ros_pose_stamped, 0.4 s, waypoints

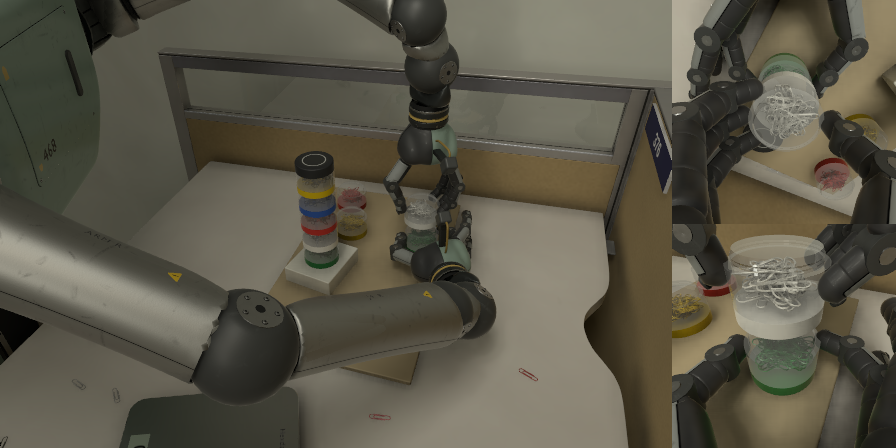R 620 106 39, -7 98 -19, 99 9 6, 51, tips 0 -36 144, 23 78 145, 0 32 146, -23 77 145. L 618 116 102, 0 0 -100, -99 -13 0, 53, tips 0 37 145, 23 -24 147, 0 -33 146, -23 -25 147. Base. Camera 468 -632 609, 0 81 -59, 100 -4 -5
right_pose: {position: {x: 0.6199, y: 0.1062, z: 0.0386}, orientation: {x: -0.506, y: -0.584, z: -0.447, w: 0.451}}
right_gripper: {position: 0.0506}
right_thumb: {thumb_x: 0.0000, thumb_y: -0.0364, thumb_z: 0.1444}
right_index: {index_x: 0.0230, index_y: 0.0782, index_z: 0.1446}
right_middle: {middle_x: 0.0000, middle_y: 0.0319, middle_z: 0.1460}
right_ring: {ring_x: -0.0230, ring_y: 0.0774, ring_z: 0.1451}
left_pose: {position: {x: 0.6182, y: 0.1158, z: 0.1021}, orientation: {x: 0.753, y: -0.659, z: -0.001, w: 0.000}}
left_gripper: {position: 0.0529}
left_thumb: {thumb_x: 0.0000, thumb_y: 0.0374, thumb_z: 0.1449}
left_index: {index_x: 0.0230, index_y: -0.0245, index_z: 0.1465}
left_middle: {middle_x: 0.0000, middle_y: -0.0332, middle_z: 0.1464}
left_ring: {ring_x: -0.0230, ring_y: -0.0246, ring_z: 0.1466}
base: {forward: 0.0000, left: 0.0000, turn_left: 0.000}

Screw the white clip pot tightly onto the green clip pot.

right_pose: {position: {x: 0.6199, y: 0.1061, z: 0.0384}, orientation: {x: -0.506, y: -0.584, z: -0.447, w: 0.451}}
right_gripper: {position: 0.0361}
right_thumb: {thumb_x: 0.0000, thumb_y: -0.0063, thumb_z: 0.1348}
right_index: {index_x: 0.0230, index_y: 0.0779, index_z: 0.1448}
right_middle: {middle_x: 0.0000, middle_y: -0.0125, middle_z: 0.1264}
right_ring: {ring_x: -0.0230, ring_y: 0.0775, ring_z: 0.1450}
left_pose: {position: {x: 0.6197, y: 0.1152, z: 0.1019}, orientation: {x: 0.755, y: -0.656, z: -0.001, w: -0.001}}
left_gripper: {position: 0.0384}
left_thumb: {thumb_x: 0.0000, thumb_y: 0.0249, thumb_z: 0.1430}
left_index: {index_x: 0.0230, index_y: -0.0184, index_z: 0.1449}
left_middle: {middle_x: 0.0000, middle_y: -0.0272, middle_z: 0.1455}
left_ring: {ring_x: -0.0230, ring_y: -0.0178, ring_z: 0.1451}
base: {forward: -0.0001, left: 0.0001, turn_left: 0.000}
